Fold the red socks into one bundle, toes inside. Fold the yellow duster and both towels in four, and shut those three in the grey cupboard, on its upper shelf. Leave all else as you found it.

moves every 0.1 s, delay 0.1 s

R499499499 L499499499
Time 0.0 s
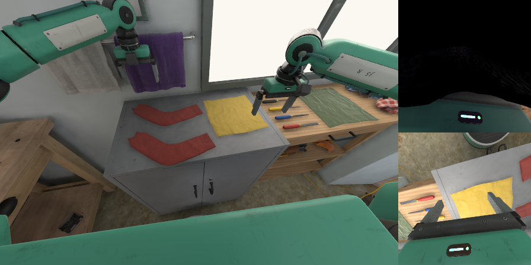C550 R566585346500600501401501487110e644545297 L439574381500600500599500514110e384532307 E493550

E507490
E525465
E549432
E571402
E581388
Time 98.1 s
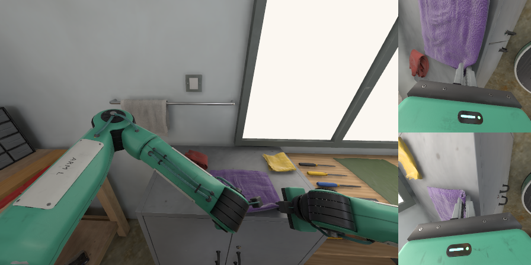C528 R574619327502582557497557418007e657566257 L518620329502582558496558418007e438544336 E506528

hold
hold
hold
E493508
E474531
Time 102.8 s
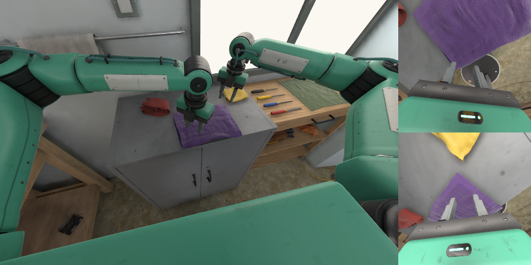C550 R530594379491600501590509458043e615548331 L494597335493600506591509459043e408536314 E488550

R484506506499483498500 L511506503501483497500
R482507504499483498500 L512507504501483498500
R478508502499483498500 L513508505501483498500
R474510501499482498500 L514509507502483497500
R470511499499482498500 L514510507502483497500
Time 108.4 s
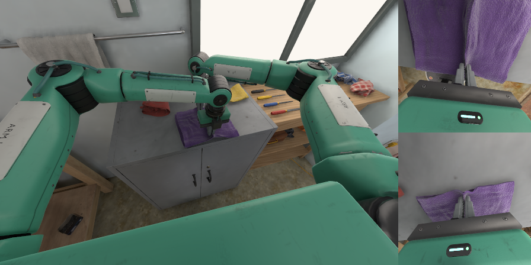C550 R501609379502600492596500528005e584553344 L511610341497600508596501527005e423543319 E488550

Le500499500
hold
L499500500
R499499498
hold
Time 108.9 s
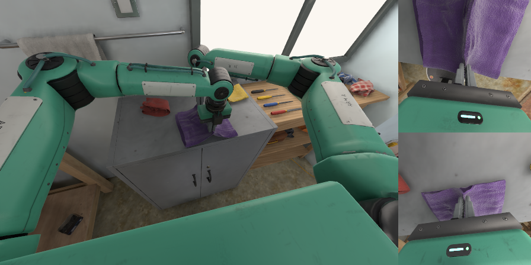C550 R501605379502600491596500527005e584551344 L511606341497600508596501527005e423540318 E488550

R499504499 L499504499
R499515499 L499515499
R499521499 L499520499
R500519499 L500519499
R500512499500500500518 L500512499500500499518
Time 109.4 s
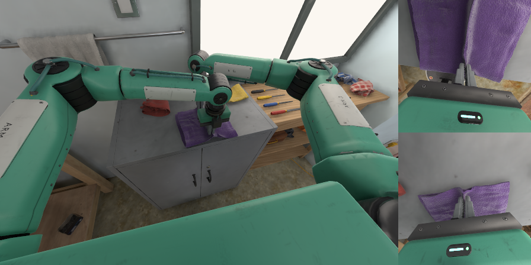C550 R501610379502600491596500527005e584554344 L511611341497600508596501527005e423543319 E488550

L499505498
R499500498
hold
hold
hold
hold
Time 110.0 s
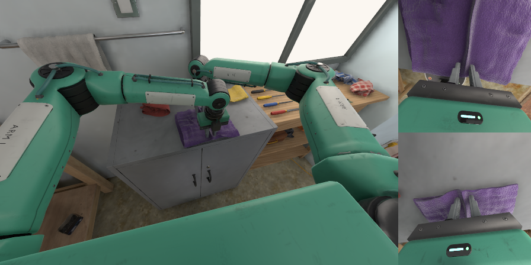C550 R501613379502600491596500527022e584555345 L511615342498600508596500527023e423545319 E488550

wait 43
R499500499500500500522 L500500499500500500522
hold
hold
hold
R500498499500500500518 L499498499501500500518
R500496499 L499495499
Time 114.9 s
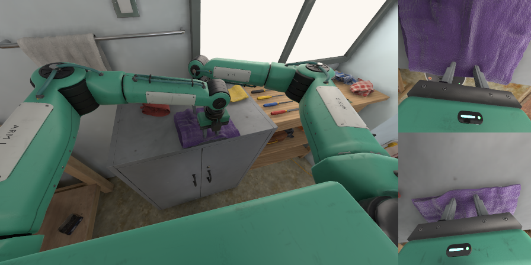C550 R501613379502600491596501527054e584555345 L511615342498600508596500527054e423545319 E488550

R500494499500500500522 L499494499500500500522
R499495499 L499495499
R499496499
hold
hold
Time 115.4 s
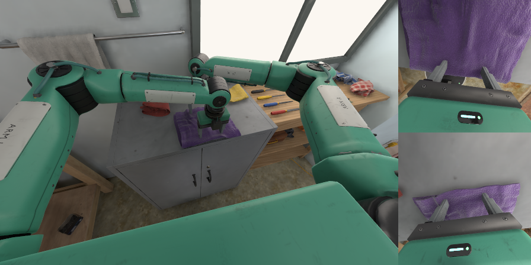C550 R501612379502600491596501527084e584555344 L511613342498600508596500527084e423544319 E488550

hold
hold
R500504497 L499503499
R500508496 L499507500
R500508497 L500508500
R499505499 L500506500
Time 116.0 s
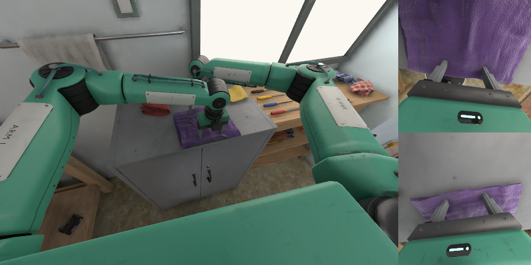C550 R501614378502600491596501527084e585555344 L511615342498600508596500527084e423545319 E488550

R499505499
R499505498500500500495 L499504500500500500495
hold
R500504499499500500497 L499504500500500500497
hold
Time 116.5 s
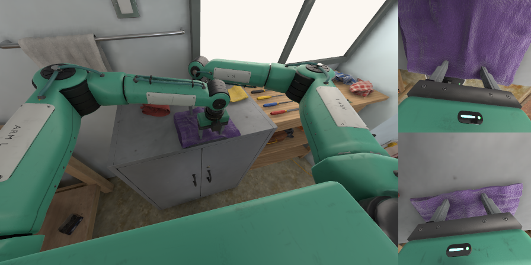C550 R501614379502600492596500527077e584556345 L511615342497600508596500527077e423546320 E488550

R500505499500500500495 L499503500500500500495
hold
R500504499499500500496 L500504500500500500496
hold
R500504499500500500495 L499503500500500500495
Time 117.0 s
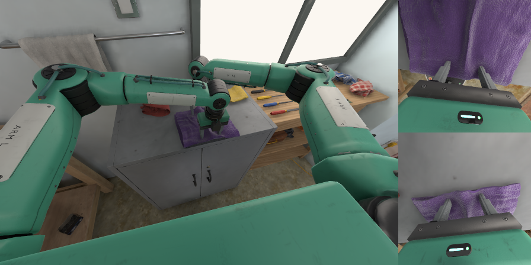C550 R501614379502600492596500527069e584556345 L511615342497600508596501527069e423546320 E488550

hold
R500504499500500500497 L499504499501500500497
hold
R500504498499500500495 L499503500500500500495
hold
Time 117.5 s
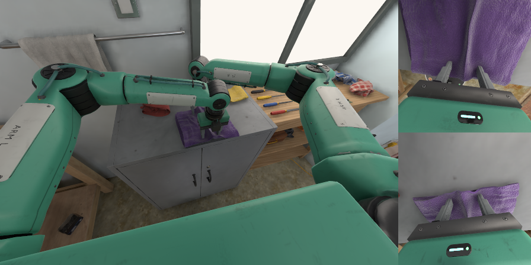C550 R501614379502600492596500527057e584556345 L511615342497600508596501527057e423546320 E488550

R500504499499500499496 L499504500500500500496
hold
R499504499500500500495 L499504499500500499495
hold
R500504498500500500497 L499503499500500500497
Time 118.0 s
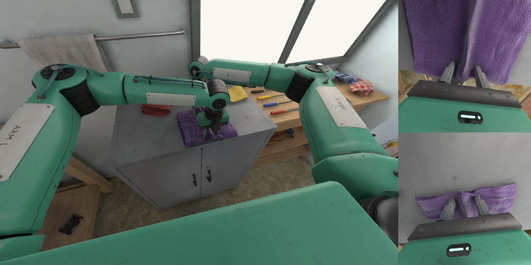C550 R501614379502600492596500527049e584556345 L511615342498600508596500527049e423546320 E488550

hold
R500504499499500500495 L500504500500500500495
hold
R500505499500500500497 L499504500500500500497
hold
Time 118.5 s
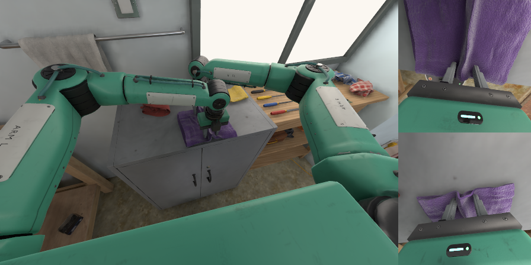C550 R501614379502600492596500528039e584556345 L511615342497600508596500527040e423546320 E488550

R500504499500500499497 L499504499500500500497
hold
R500505498499500500495 L499503500500499500495
Le501499500
R500504499500500500497 L500504500500500500497
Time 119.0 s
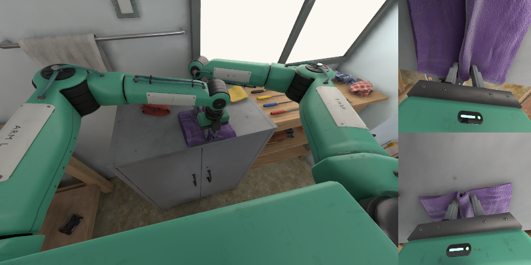C550 R501614379502600492596500527033e584556345 L511615342497600508596500527033e423546320 E488550

hold
R500504499499500499495 L499504499500500500495
hold
R500505499500500500497 L499504499500500500497
hold
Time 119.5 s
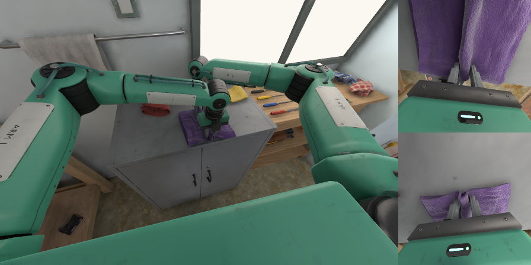C550 R501614379502600492596500528024e584556345 L511615342497600508596500527025e424545320 E488550

R500504498500500500495 L499504499500500500495
hold
R501505499499500499495 L499504499500500500495
hold
R500505499500500500495 L499504500500500500495
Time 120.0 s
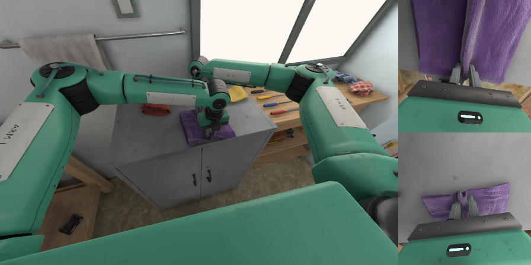C550 R501614379502600492596500528018e584556345 L511615342497600509596500527021e423545320 E488550

hold
R501505499500500499495 L499504499500500500495
hold
hold
hold
R500505499499500500496 L499504499500499500495
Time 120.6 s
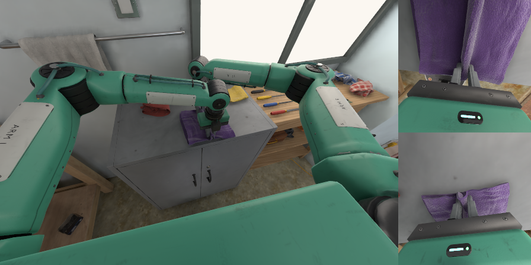C550 R501614379502600492596500528014e584556345 L511615342498600509596500527016e423545320 E488550

R500505499499500500505
hold
R501505499500500499500
L499504499499500500495
hold
hold
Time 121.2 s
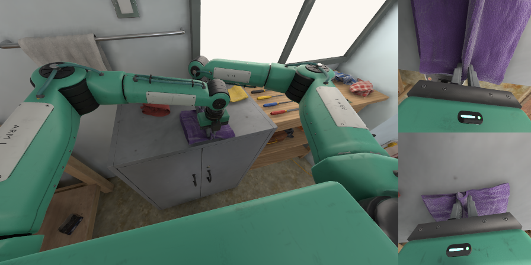C550 R501614379502600492596501528013e584556345 L511615342498600508596500527015e423545320 E488550

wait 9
R501503499500500499504 L499503499500500500504
R501502499 L499501499
R500501499500500500504 L499500499500500500504
R500499499 L499499499
R500498499 L499498499500500500504
R500495499500500499500 L499495499
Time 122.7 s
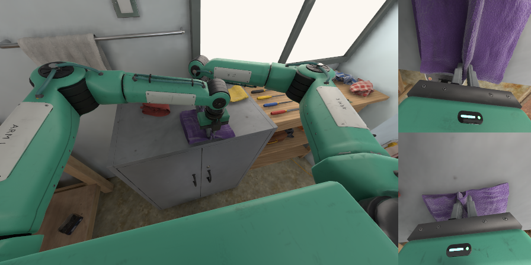C550 R501613378502600492596501528012e584556345 L511614342498600508596500527012e423545319 E488550

R500488499500500499504 L499489499500499500504
R499481498 L499482499
R499474498 L499475499500500500504
R500472499 L499472499
R499481499 L499481498
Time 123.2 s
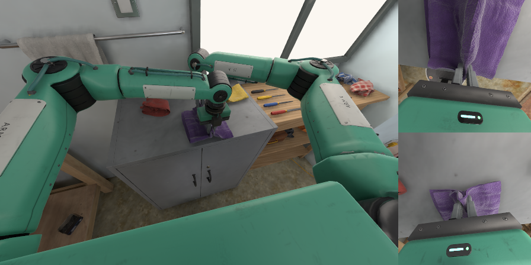C550 R501606378502600492596500528011e584552344 L511607342498600508596500527011e423541318 E488550

L499493499
hold
hold
hold
hold
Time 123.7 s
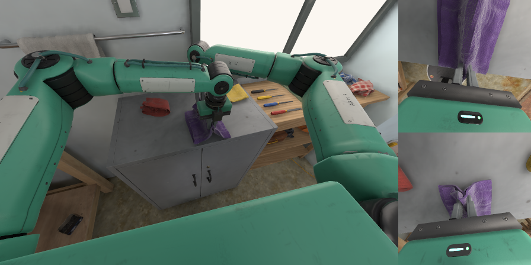C550 R501602378502600491596500528011e584550344 L511603342497600508596500527011e422539318 E488550

hold
hold
R500499499
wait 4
R499486499500501500500 L499487499e500491498
R500472500500502500500 L498473499501502500500
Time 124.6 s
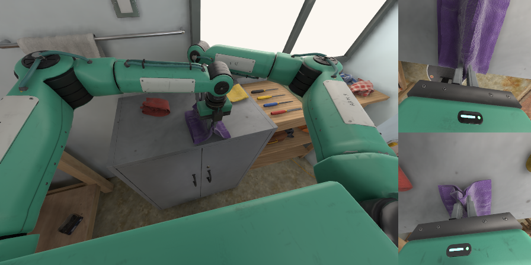C550 R501601378502600491596500527011e584550344 L511602342497600508596500527011e423539318 E488550

R501462500500503500500 L497462499501503500500
R501460501500504500500 L496460499500504500500
R503468503501507500500 L494470501501507501500
R506480506502511501500 L491484503502511502500
R508488509503515502500 L489492507503514502500
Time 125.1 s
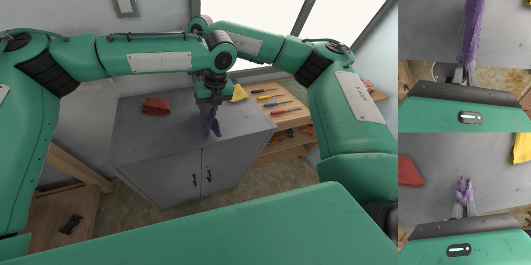C550 R503583380501600492598501518011e584542343 L509585343497599510598501518010e421530316 E488550

R508490513504517503500 L487495511504517503500
R508491516505518503500 L485497515505518503500
R508492518505518503500e505495497 L484497520505518503500e489499498
R508493519504518503500 L484498523504517503500
R507493521504518503500 L485498525504517503500
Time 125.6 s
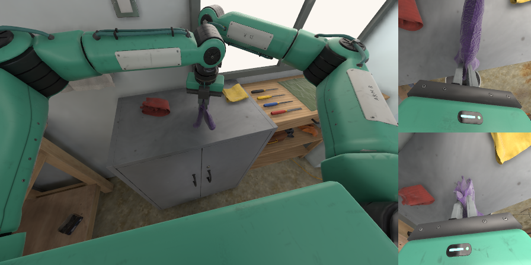C550 R507579388494600501599506487011e589540341 L502583351497598518599506487010e416529314 E488550

R507494521505518502500 L485499528505518503500
R506495520505517502500 L484499529505518503500
R506496518505517503500 L484499528505518504500
R506497517505517504500 L485499527505517504500
R506498516505517506500 L486499527505516506500e499501500
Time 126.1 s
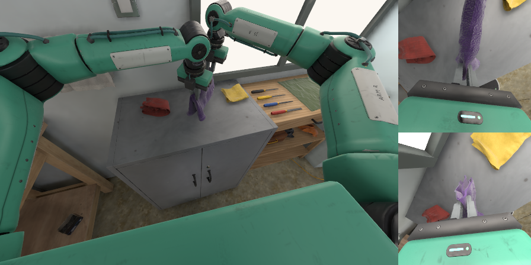C550 R511576401490599513587515454011e592538340 L493583368498596527587515454010e410532314 E488550

R505499516506516508500 L487500528506516508500e502498500
R504499515506515509500 L488499528507516508500
R503500515506515509500 L487498529507515508500
R502501515506515508500 L486499530506515509500
R501502514506515508500 L488499530506516509500
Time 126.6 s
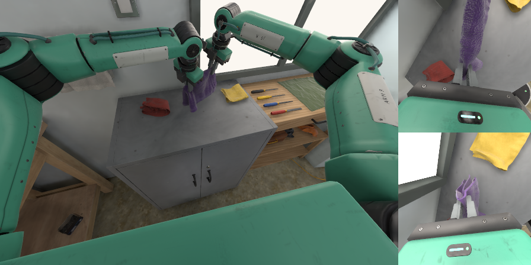C550 R514577409481595526569532435011e596541339 L487583383494593537570531435010e411532314 E488550

R502502514506515509500 L489498531507516509500
R502503515506515509500 L489498532507515508500e505503502
R500503515506516508500 L489498533507515508500e506502502
R499504514506515508500 L489498532507515508500e507503503
R498505513506514508500 L490499530506514508500
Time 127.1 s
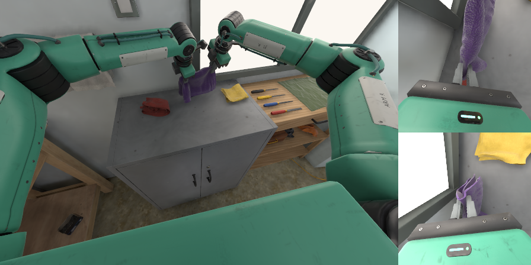C550 R514579418476588542542548423011e600544338 L481583401492586550542548423010e413532315 E488550

R499505512505512507500 L492499527505512507500
R499504509504510505500 L494498521505510506500
R499502506503507504500 L496498514504507504500
R498500502502504502500 L498498507502504502500
L499499501
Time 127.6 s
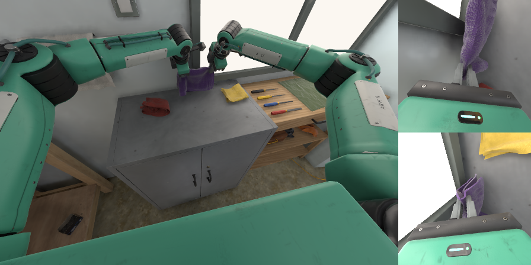C550 R514581424476582552522557421011e601547338 L478583413493582557522557421010e416535316 E488550

hold
L499499498
hold
hold
hold
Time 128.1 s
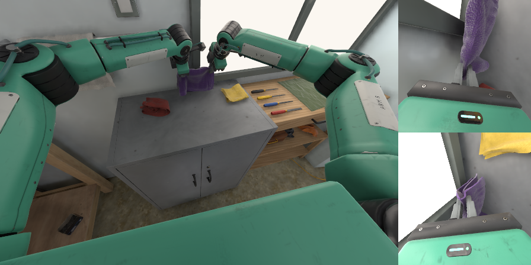C550 R514581424476582553522557421011e601547338 L478583414493582557522557421010e416535316 E488550

hold
hold
hold
hold
R499505502501500501500 L498504501502500500500
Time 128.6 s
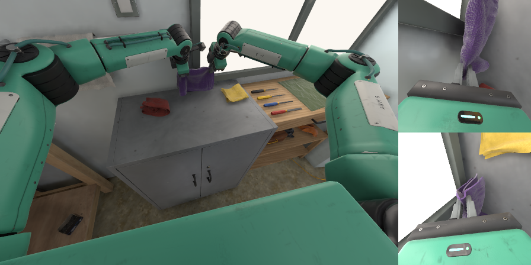C550 R514581424476582553522557421011e601547338 L478583414493582557522557421010e416535316 E488550

R499511504502500501500 L497511504503500501500
R500515502504500501500e500506501 L497516502503500501500
R501515497505500501500 L499516496504500501500
R503514487505500502500 L501513486505501501500
R505512479505500502500 L503512478505501501500e490499498
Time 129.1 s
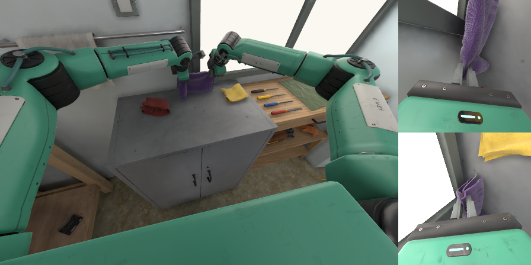C550 R515589423475577558521563425011e604550336 L477590413492578562521563425010e413538316 E488550

R506512477504500501500 L503512477504500501500
R506513479503500501500 L504513478504500501500
R505516481503500501500 L503515480503500501500
R504516482503500501500 L503516482503500501500
R504515482503500500500 L504516482
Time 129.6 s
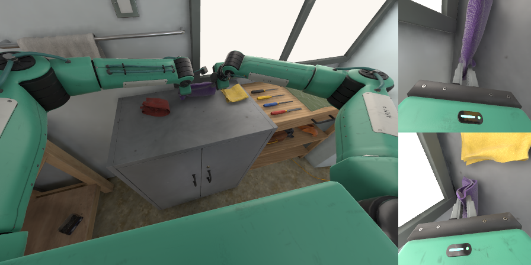C550 R518597414473573562520568429011e612554333 L479598403490573567520568429010e409538315 E488550

R504515482502500500500 L505516482502500501500
R504516483502500501500 L504517483502500501500
R504517483 L504517484e501506501
R504515485501500500500e507506495 L503515485501500500500
R503514487e504503497 L502513487
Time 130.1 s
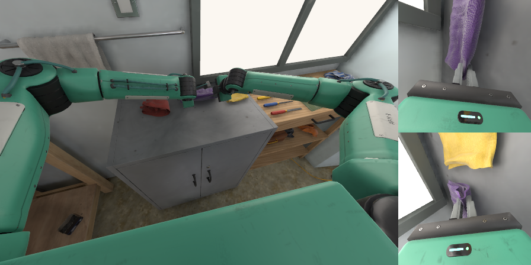C550 R520606405472571565519570431011e618560329 L482607395490571569519570431010e408542315 E488550

R502511489501500500500e502504498 L501511489501500500500
R501507492e502507498 L501508492
R500503495e499505500
Re499500501 L500501498
hold
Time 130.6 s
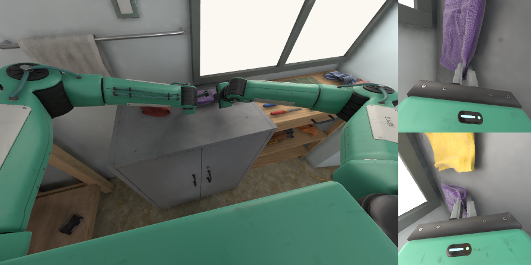C550 R521611401472570566519571432011e620562327 L483612391490570570519571432010e408544316 E488550

L499499499
hold
hold
R499497501500500500511 L499497501500500500511
R498496503500500500521 L498495503500500500522
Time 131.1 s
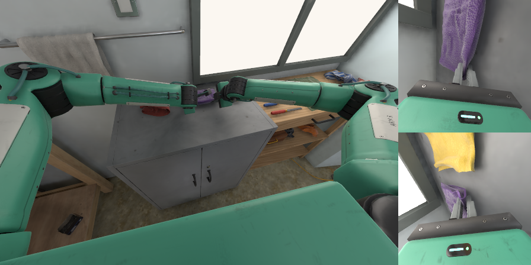C550 R521610402472570566519571432012e620561327 L483612391490571570519571432010e408544316 E488550

R498494504 L498495503
R498494501 L498495501
R501495492 L501495491
R505497481 L505496480
R507496474 L507496473
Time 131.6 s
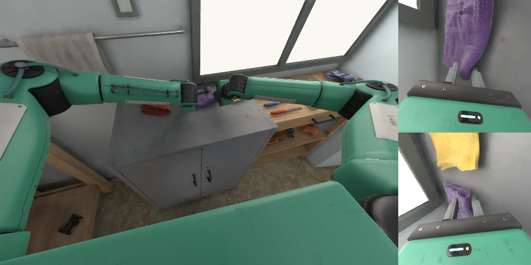C550 R522608401472570565519571432032e621560327 L483610390490571570519570432032e408543315 E488550

R506494472500500500505 L505494471500500500505e500493499
R504487474 L499487473
R503479478500500500503 L492479476500500500504
R501472483e506488496 L487473480
R500469488 L485470485
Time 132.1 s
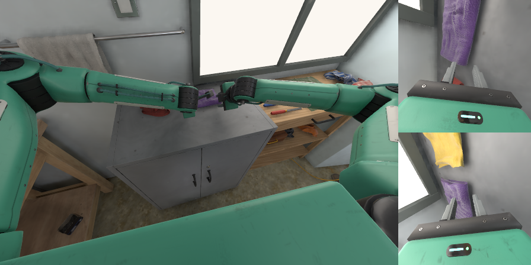C550 R525602388472570566519571432040e627559322 L483603376490570570519571432041e405538313 E488550

R499472492 L486473490
R499479495 L488479494
R499488498 L493488497
R500495499500500500503
hold
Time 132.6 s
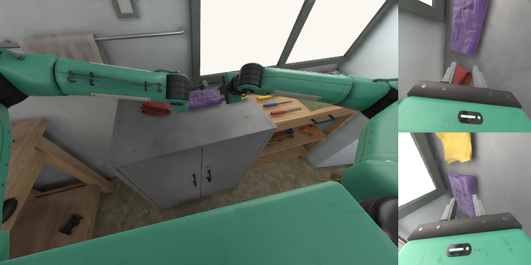C550 R525592385472570565519571432042e628555321 L478593373490571570519571432041e397531309 E488550

R499499499
hold
hold
hold
B500503500
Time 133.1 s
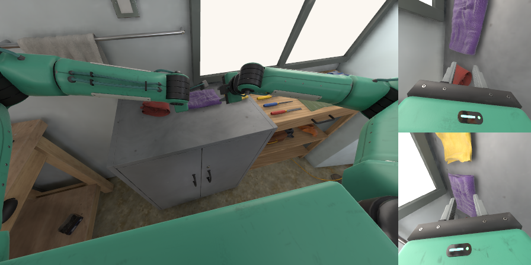C550 R525592385472570565519571432043e628555321 L478593373490571570519571432041e397531309 E488550

L499499499 B500513500
B500528500
B500541500
B500551500
B500557500
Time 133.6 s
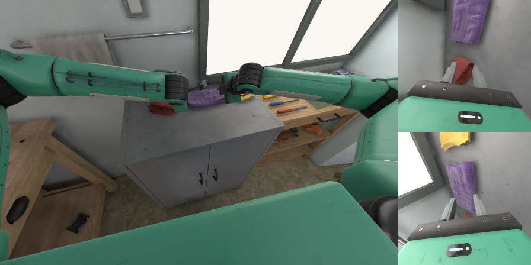C550 R524592385472570565519571432043e630554322 L477593373490571570519571432041e399531309 E488550

B500560499
B500558499
B500553500
B500544500
B500532500
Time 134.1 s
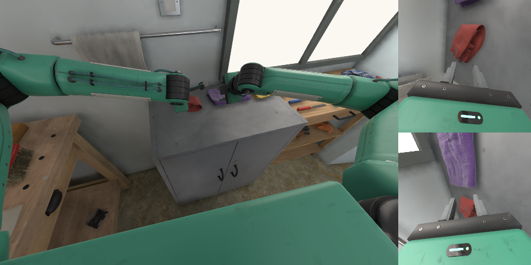C550 R525592385472570565519571432043e631555321 L478593373490571570519571432041e401531310 E488550

R503499500500500500500 B500518500
hold
hold
R502500499
hold
